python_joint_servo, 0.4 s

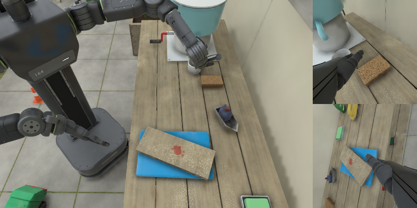R joints 94 54 -103 126 -121 28 -18, 476 -16 221, 8 99 -12, 63 -15 -76, 24, tips 47 87 63, 22 121 81, 4 127 88, -15 122 82, -34 104 72. L joints 105 59 -123 77 75 -80 158, 555 507 113, 44 1 -90, 58 -76 27, 24, tips 47 -87 62, 22 -120 82, 4 -128 86, -14 -119 85, -33 -104 71. Torso joints 689. Camera 869 -124 805, -43 41 -80, 70 71 -2
right.servo_j([1.647, 0.939, -1.799, 2.204, -2.107, 0.489, -0.307])
right.gripper.move(0.024)
right.move_thumb(0.047, 0.087, 0.063)
right.move_index(0.022, 0.121, 0.081)
right.move_middle(0.004, 0.127, 0.088)
right.move_ring(-0.015, 0.122, 0.082)
right.move_little(-0.034, 0.104, 0.072)
left.servo_j([1.830, 1.036, -2.151, 1.352, 1.302, -1.404, 2.754])
left.gripper.move(0.024)
left.move_thumb(0.047, -0.087, 0.062)
left.move_index(0.022, -0.120, 0.082)
left.move_middle(0.004, -0.128, 0.086)
left.move_ring(-0.014, -0.119, 0.085)
left.move_little(-0.033, -0.104, 0.071)
torso.move(0.689)

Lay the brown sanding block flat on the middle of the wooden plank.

right.servo_j([1.649, 0.942, -1.802, 2.206, -2.101, 0.486, -0.315])
right.move_thumb(0.048, 0.087, 0.063)
right.move_index(0.022, 0.121, 0.082)
right.move_middle(0.004, 0.129, 0.086)
right.move_ring(-0.015, 0.121, 0.082)
right.move_little(-0.034, 0.104, 0.070)
left.servo_j([1.753, 0.973, -2.274, 1.162, 1.246, -1.376, 2.766])
left.move_thumb(0.048, -0.087, 0.063)
left.move_middle(0.004, -0.129, 0.086)
left.move_ring(-0.015, -0.121, 0.082)
left.move_little(-0.034, -0.104, 0.071)
